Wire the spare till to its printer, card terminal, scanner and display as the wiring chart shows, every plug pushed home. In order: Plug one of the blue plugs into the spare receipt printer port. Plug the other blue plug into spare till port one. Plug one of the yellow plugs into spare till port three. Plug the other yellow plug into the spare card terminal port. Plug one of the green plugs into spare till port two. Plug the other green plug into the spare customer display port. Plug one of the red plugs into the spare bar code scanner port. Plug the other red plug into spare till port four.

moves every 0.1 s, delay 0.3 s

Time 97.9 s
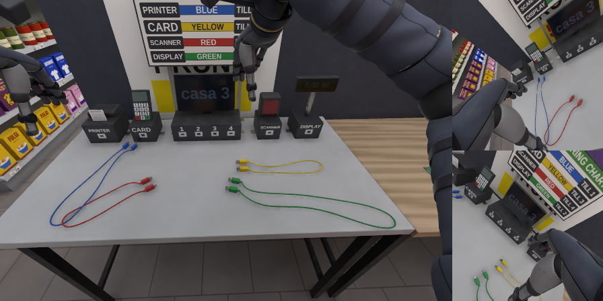C540 R511542361500600500479500598096t515488623i521606624m504606625r487607622l472604602e586529317 L414545335500600500521500402096t515512623i521394624m504394625r487393622l472396602e372537259 E488540

hold
R500498500 L500497500
R500492500e500492500 L500492500e500492500
R500483499e500483500 L501484500e500484500
R500477499e500478500 L501477499e500479500
R500473499e499477500 L500473499e501477501
R500476500e499478500 L500476500e501478500
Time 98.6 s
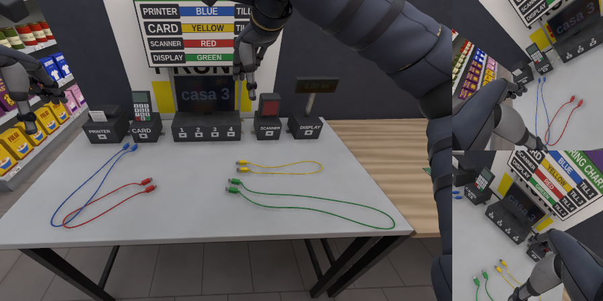C540 R511542361500600500479500598096t515488623i521606624m504606625r487607622l472604602e586529317 L414545335500600500521500402096t515512623i521394624m504394625r487393622l472396602e372537259 E488540

R500481500e500481500 L500481500e500480500
R500481500e501481500 L500482500e500481500
R500480500e501480500 L500481500e500480500
R500480500e500479500 L500479499e500480500
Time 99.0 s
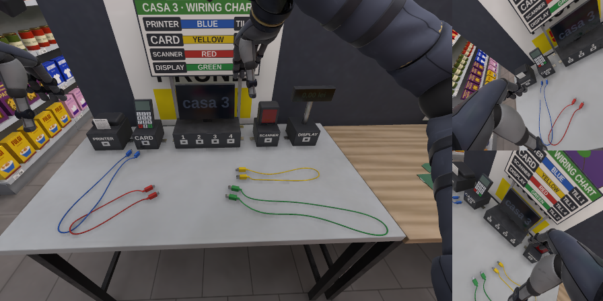C540 R511541361500600500479500598096t515488623i521606624m504606625r487607622l472604602e585529317 L414543335500600500521500402096t515512623i521394624m504394625r487393622l472396602e372537260 E488540

R500481500e501480500 L500480499e500480499
R501485500e502483500 L500486500e499482498
R501493500e502491500 L500493500e498489498
R500499500 Le500498501
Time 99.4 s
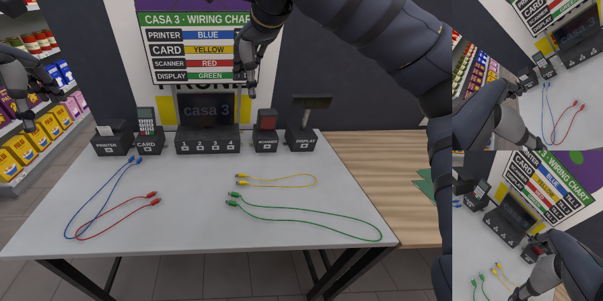C540 R511541361500600500479500598096t515488623i521606624m504606625r487607622l472604602e586528317 L414544335500600500521500402096t515512623i521394624m504394625r487393622l472396602e372536260 E488540

hold
L500500501
hold
hold
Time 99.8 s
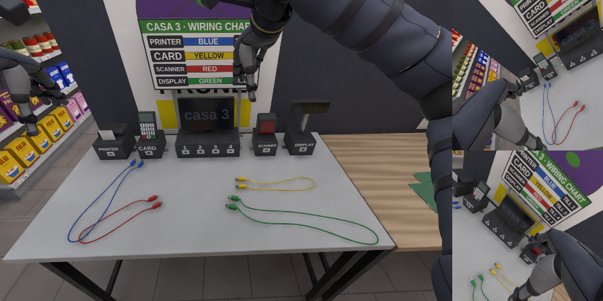C540 R511543361500600500479500598096t515488623i521606624m504606625r487607622l472604602e586529317 L414545335500600500521500402096t515512623i521394624m504394625r487393622l472396602e372537259 E488540

Li499500500m500504500
Li498500500m500524497r500516501l500505502
Li496500500m501550480r500543492l502529507
Li495500500m502554456r502562465l506558491
Lm502534457r503547448l507558463
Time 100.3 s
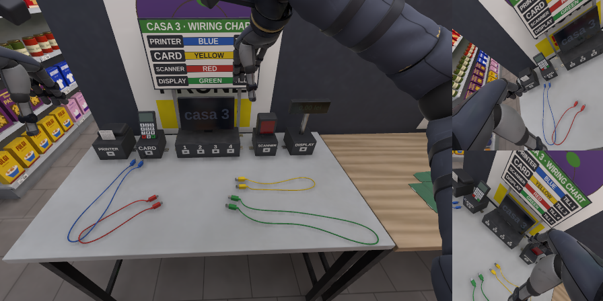C540 R511543361500600500479500598096t515488623i521606624m504606625r487607622l472604602e586529317 L414545335500600500521500402096t515512623i520394624m504402625r488397622l472397603e372537260 E488540

Lm501512474l505532455
Ll501507470
Lm500501495l500499487
Lr500500496
